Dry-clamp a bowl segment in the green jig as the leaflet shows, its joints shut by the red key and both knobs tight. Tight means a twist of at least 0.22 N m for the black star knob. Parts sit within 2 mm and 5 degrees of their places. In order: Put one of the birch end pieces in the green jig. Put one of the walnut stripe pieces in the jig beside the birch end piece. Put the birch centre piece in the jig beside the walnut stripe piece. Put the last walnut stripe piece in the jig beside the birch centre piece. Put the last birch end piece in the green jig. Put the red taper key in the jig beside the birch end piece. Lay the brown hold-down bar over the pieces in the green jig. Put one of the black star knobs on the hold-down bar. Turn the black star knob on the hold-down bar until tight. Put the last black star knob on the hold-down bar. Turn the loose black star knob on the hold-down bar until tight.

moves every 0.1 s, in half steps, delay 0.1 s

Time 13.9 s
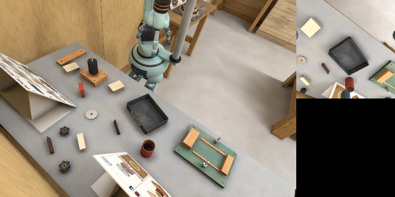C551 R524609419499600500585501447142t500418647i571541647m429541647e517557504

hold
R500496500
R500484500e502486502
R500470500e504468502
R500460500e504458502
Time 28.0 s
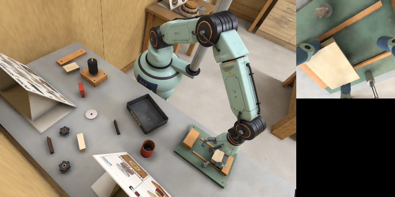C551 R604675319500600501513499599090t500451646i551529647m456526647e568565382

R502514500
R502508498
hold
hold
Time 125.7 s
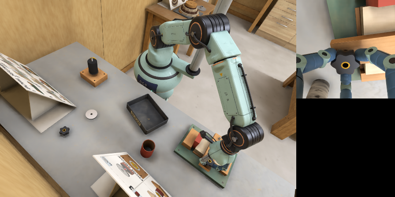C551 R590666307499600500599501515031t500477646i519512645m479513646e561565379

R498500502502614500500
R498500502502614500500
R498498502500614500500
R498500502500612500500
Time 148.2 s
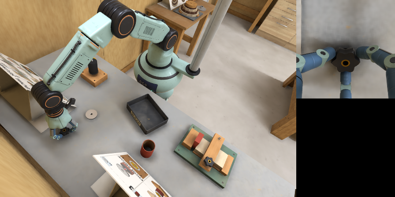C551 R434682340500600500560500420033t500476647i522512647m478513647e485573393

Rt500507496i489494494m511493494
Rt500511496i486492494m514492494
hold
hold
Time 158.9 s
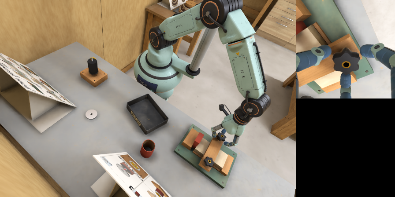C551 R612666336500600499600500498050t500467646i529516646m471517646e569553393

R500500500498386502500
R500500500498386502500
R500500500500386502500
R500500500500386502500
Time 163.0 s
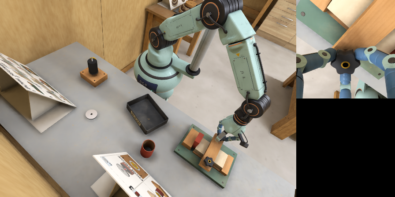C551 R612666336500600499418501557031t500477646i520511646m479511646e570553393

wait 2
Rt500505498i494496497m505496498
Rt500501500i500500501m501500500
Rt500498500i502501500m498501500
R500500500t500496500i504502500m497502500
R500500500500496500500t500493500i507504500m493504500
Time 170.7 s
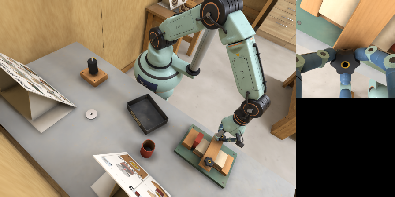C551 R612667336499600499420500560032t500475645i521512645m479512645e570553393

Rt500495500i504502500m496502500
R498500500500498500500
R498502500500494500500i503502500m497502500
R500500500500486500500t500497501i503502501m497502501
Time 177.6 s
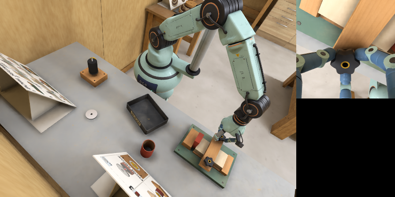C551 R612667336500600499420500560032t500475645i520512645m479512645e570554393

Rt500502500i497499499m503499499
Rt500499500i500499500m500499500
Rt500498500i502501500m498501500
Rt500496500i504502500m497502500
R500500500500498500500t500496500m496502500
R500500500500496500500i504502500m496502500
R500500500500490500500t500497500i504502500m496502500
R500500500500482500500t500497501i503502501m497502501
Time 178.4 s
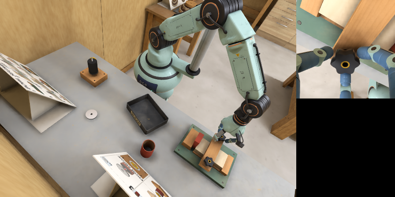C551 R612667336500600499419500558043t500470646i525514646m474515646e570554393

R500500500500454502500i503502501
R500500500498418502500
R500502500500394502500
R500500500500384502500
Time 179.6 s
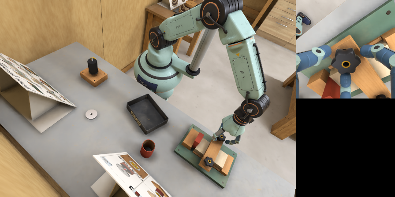C551 R612667336499600498490498400049t500467647i528516646m472516647e570553393

R500500500500386502500
R500500500500384502500
R500500500500384502500
R500500500500386502500
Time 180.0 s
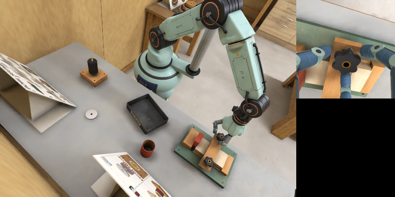C551 R612667336500600498578499437049t500467647i528516646m472516647e570553393

R500500500500384502500
R500500500500386502500
R500500500498386502500
R500500500498384502500
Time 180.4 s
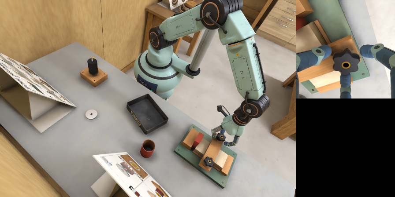C551 R612667336500600499600500508049t500467647i528516646m472516647e570553393

R500500500500384502500
R500500500500384502500
R500500500500386502500
R500500500498384502500
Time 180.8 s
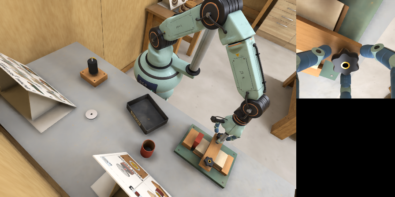C551 R612667336500600499558501582049t500467647i528516646m472516647e570553393

R500500500498410502500
R500500500500458502500
hold
hold
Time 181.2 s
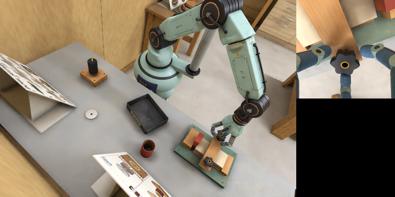C551 R612667336499600499498501600049t500467647i528516646m472516647e570554393

R500500500500504498500t500506500i495497500m505497500
R500500500500506498500t500512500i490494500m511494500
R500498500500512500500t500512500i490494500m511494500
R500500500500518500500t500502499i497498499m503498499
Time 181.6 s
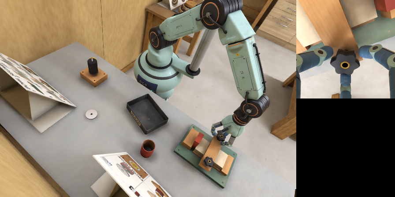C551 R612667336500600499501501600040t500473647i525514647m476514647e570553393

R500500500500532500500t500503497i496498497m506496496
R500500500500548500500t500506496i492496495m509494494
R500500500500576498500i493497497m508494496
R498498500500600498500t500507498i493496498m508494497
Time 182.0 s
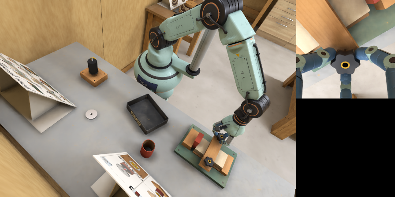C551 R612667336499600499532502595032t500476646i521512645m480512646e570554393

R498498500500610498500t500508498i492496498m508494497
R500498500500612498500i491495496m510492495
R500498500500614498500t500509497i489494495m512491494
R500500500502614498500i489493495
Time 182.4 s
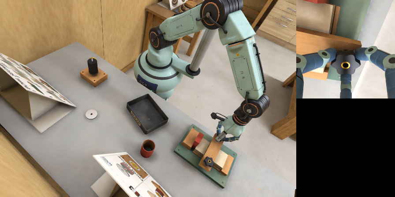C551 R612667336499600498587501550031t500477646i520512646m479513646e570553393

R500498500502614498500t500509496
R498498500500612498500
R498498500500612498500
R500498500500612498500
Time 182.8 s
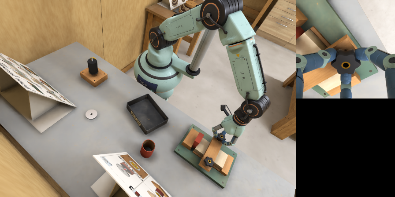C551 R612667336499600499590500457031t500477646i520512646m480513646e570554393

R500498498500614498500
R500498500500614498500
R498498500500612498500
R498498500500612498500
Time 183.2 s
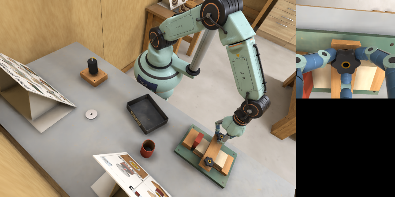C551 R612667336499600499527499404031t500477646i521511646m481513646e570554393

R500498500500614498500i487495494m509489494
R500498500500616498500
R500500500500614498500i486497495m508488495
R500498500500610498500
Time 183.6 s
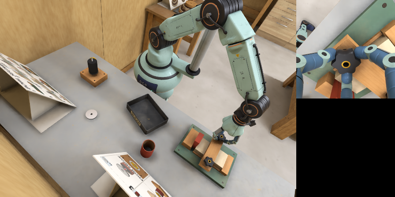C551 R612667336500600499454499411031t500476646i522510646m482513646e570554393

R500498500500584500500
R500498498500554500500i485498495m507487495
R500500500500500500500
Ri484499494m506486494
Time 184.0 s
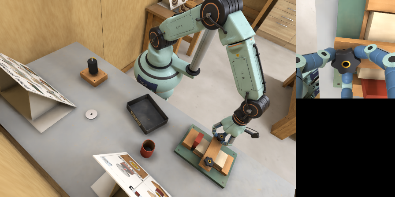C551 R612667336500600499411499455031t500476646i523509646m482513646e570554393

hold
hold
hold
R498500502500504500500
R498500502500512500500
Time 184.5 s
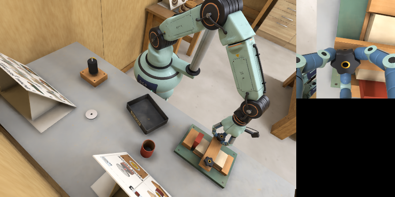C551 R612667336500600499415499447031t500476646i521511646m480512646e570554392

R500500502500520500500
R500500500500516500500
Rm506486495
hold
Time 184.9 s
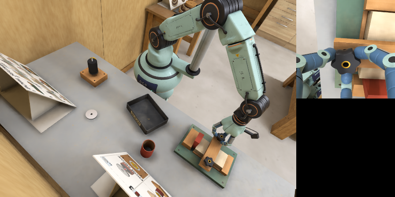C551 R612667336500600499411499455031t500476646i522510646m481513646e570554393

hold
Rt500505499i492499498m504494498
Rt500501500i500500501m501500500
Rt500498500i502501500m498501500
R500500500t500496500i503502500m496502500
Rt500494500i504504500m493502500
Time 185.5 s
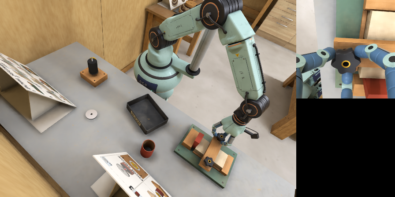C551 R612667336500600499410499456036t500474646i524510646m480514646e570554393

Rt500494500i504506500m493502500
Rt500497500i502504500
Rm498500500
hold
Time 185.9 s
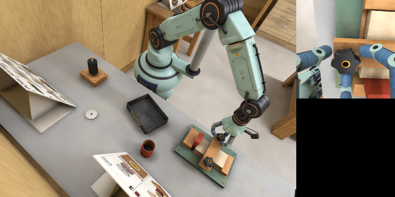C551 R612667336500600499410499456047t500468646i527515646m473516646e570554393

hold
R500486500
R500462500
R500434500
R500412500
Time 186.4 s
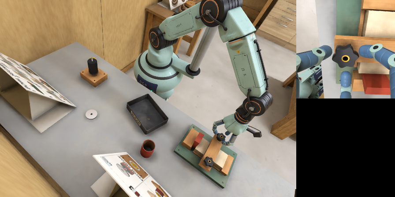C551 R612659336500600499410499456046t500469646i527515646m473516646e568550395

R500408500
R500416500
R500432500
R500450500
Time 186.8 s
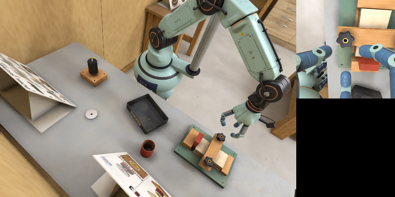C551 R612643336500600499410499456046t500469646i527515646m473516646e565546400

R500470500
R500488500
hold
hold
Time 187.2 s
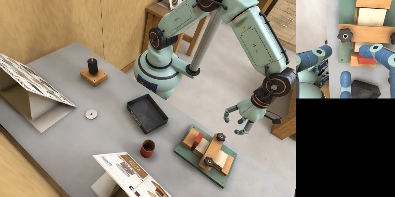C551 R612637336500600499410499456046t500469646i527515646m473516646e564544402

hold
hold
hold
hold
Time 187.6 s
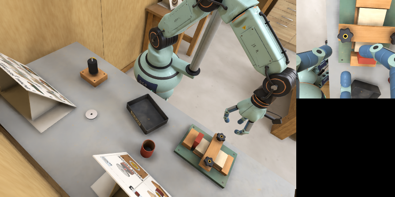C551 R612637336500600499410499456046t500469646i527515646m473516646e564544402

hold
hold
hold
hold
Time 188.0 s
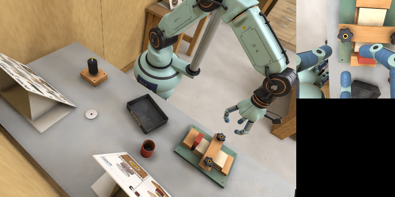C551 R612637336500600499410499456046t500469646i527515646m473516646e564544402

done
